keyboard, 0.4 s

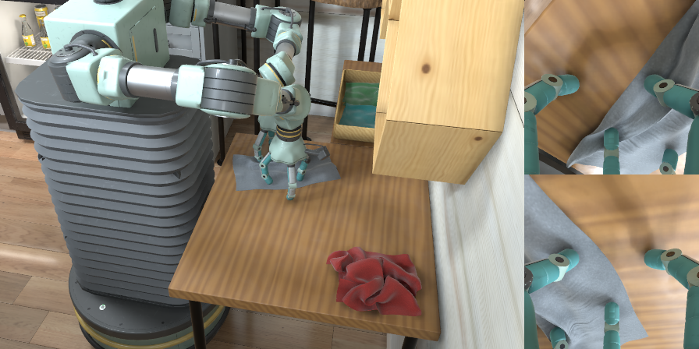R 64 831 1024, 0 100 1, -77 0 -63, 75, tips 0 -45 146, 39 23 146, -39 23 146. L 37 831 1161, 0 100 -1, 93 0 -36, 74, tips 0 45 147, 39 -23 146, -39 -23 146. Base. Camera 846, 0 62 79, 100 0 0

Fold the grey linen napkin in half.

R> w1 x29 thumb 0 14 -3 index -17 -9 -4 middle 18 -10 -5 L> d1 s1 x29 thumb 0 -14 -2 index -17 9 -3 middle 17 9 -4
